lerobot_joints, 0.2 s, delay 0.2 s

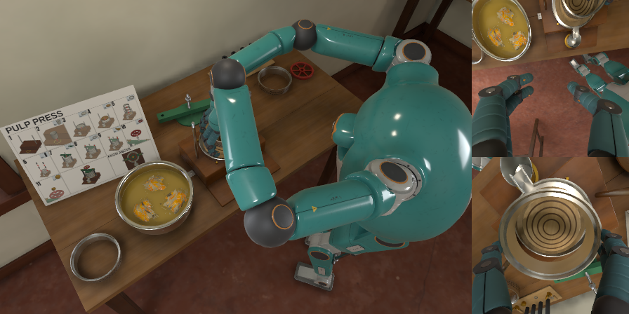R joints 106 25 -78 65 93 -87 34, 541 31 164, 0 0 -100, 88 48 0, 126, tips 0 -81 142, 12 80 143, -12 80 143. L joints 112 77 -64 103 -68 107 -75, 438 244 377, 1 0 -100, -67 -75 -1, 54, tips 0 36 146, 12 -35 147, -12 -35 147. Torso joints 452. Base. Camera 226 729 1104, 20 -52 -83, -92 -39 2
{"right_j1.pos": 105.9, "right_j2.pos": 24.5, "right_j3.pos": -77.7, "right_j4.pos": 65.2, "right_j5.pos": 93.5, "right_j6.pos": -86.9, "right_j7.pos": 34.0, "right_grip.pos": 100, "right_thumb_x.pos": 0.0, "right_thumb_y.pos": -81.1, "right_thumb_z.pos": 141.9, "right_index_x.pos": 11.5, "right_index_y.pos": 79.8, "right_index_z.pos": 142.9, "right_middle_x.pos": -11.5, "right_middle_y.pos": 79.9, "right_middle_z.pos": 142.9, "left_j1.pos": 112.3, "left_j2.pos": 76.9, "left_j3.pos": -63.9, "left_j4.pos": 103.1, "left_j5.pos": -67.6, "left_j6.pos": 106.6, "left_j7.pos": -75.4, "left_grip.pos": 43, "left_thumb_x.pos": 0.0, "left_thumb_y.pos": 36.0, "left_thumb_z.pos": 145.5, "left_index_x.pos": 11.5, "left_index_y.pos": -34.7, "left_index_z.pos": 146.6, "left_middle_x.pos": -11.5, "left_middle_y.pos": -34.8, "left_middle_z.pos": 146.7, "t1.pos": 452.4, "forward.pos": 0.0, "left.pos": 0.0, "turn_left.pos": 0.0}

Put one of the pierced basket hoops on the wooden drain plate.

{"right_j1.pos": 104.4, "right_j2.pos": 22.8, "right_j3.pos": -78.3, "right_j4.pos": 64.1, "right_j5.pos": 92.2, "right_j6.pos": -85.4, "right_j7.pos": 34.3, "right_grip.pos": 100, "right_thumb_x.pos": 0.0, "right_thumb_y.pos": -58.1, "right_thumb_z.pos": 149.7, "right_index_x.pos": 11.5, "right_index_y.pos": 62.5, "right_index_z.pos": 148.8, "right_middle_x.pos": -11.5, "right_middle_y.pos": 63.9, "right_middle_z.pos": 148.7, "left_j1.pos": 112.3, "left_j2.pos": 76.8, "left_j3.pos": -63.9, "left_j4.pos": 103.1, "left_j5.pos": -67.6, "left_j6.pos": 106.6, "left_j7.pos": -75.3, "left_grip.pos": 43, "left_thumb_x.pos": 0.0, "left_thumb_y.pos": 35.6, "left_thumb_z.pos": 145.5, "left_index_x.pos": 11.5, "left_index_y.pos": -34.6, "left_index_z.pos": 147.0, "left_middle_x.pos": -11.5, "left_middle_y.pos": -35.2, "left_middle_z.pos": 146.8, "t1.pos": 452.5, "forward.pos": 0.0, "left.pos": 0.0, "turn_left.pos": 0.0}
